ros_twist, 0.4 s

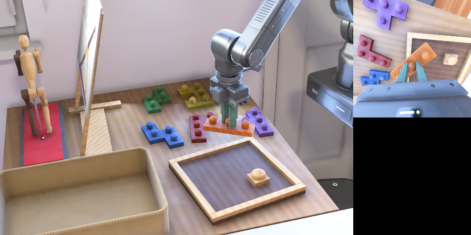R 550 49 114, -1 0 -100, -19 98 0, 21. Camera 1134 1130 863, -32 -80 -51, -92 39 -5

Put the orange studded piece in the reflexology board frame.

twist: {linear: {x: 0.094, y: 0.223, z: -0.009}, angular: {x: -0.01, y: -0.01, z: 0.75}}
gripper: {position: 0.000}
